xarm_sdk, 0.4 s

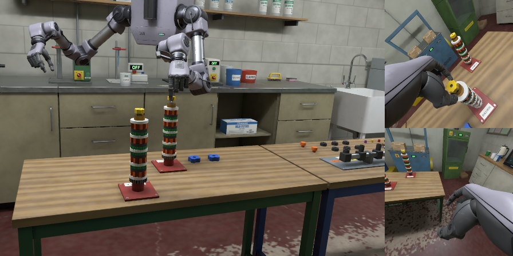R 483 -317 323, -18 42 -89, 95 31 -5, 40, tips 15 9 124, 24 84 126, 5 43 74, -11 40 66, -27 38 59. L 501 395 283, 1 -1 -100, -84 -54 0, 21, tips 15 -21 124, 23 -71 126, 5 -43 74, -11 -40 66, -27 -38 59. Base. Camera 1645 1095 493, -86 -46 -24, -48 88 6
right.set_servo_cartesian([483.1, -317.0, 322.9, -176.9, -26.8, 106.8])
right.set_gripper_position(353)
right.move_thumb(15.2, 8.6, 124.3)
right.move_index(23.8, 83.7, 125.5)
right.move_middle(5.0, 43.2, 74.1)
right.move_ring(-11.3, 40.0, 65.8)
right.move_little(-27.1, 37.7, 59.4)
left.set_servo_cartesian([501.4, 395.5, 283.0, -179.9, -0.6, -57.5])
left.set_gripper_position(187)
left.move_thumb(15.1, -21.1, 124.4)
left.move_index(22.7, -71.3, 125.8)
left.move_middle(5.0, -43.1, 73.7)
left.move_ring(-11.3, -39.9, 65.7)
left.move_little(-27.1, -37.7, 58.9)
base.move(0.0, 0.0, 0.0)

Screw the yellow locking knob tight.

right.set_servo_cartesian([483.3, -316.9, 323.0, -177.0, -26.9, 106.8])
right.set_gripper_position(350)
right.move_thumb(15.1, 8.7, 124.3)
right.move_index(23.3, 83.9, 125.5)
right.move_middle(5.0, 43.3, 73.4)
right.move_ring(-11.4, 40.4, 66.0)
left.set_servo_cartesian([499.4, 392.6, 282.8, -180.1, 0.3, -21.1])
left.set_gripper_position(181)
left.move_thumb(15.1, -22.1, 124.4)
left.move_index(22.6, -71.8, 125.8)
left.move_middle(5.0, -43.1, 73.9)
left.move_ring(-11.3, -39.8, 66.0)
left.move_little(-27.2, -37.2, 58.6)
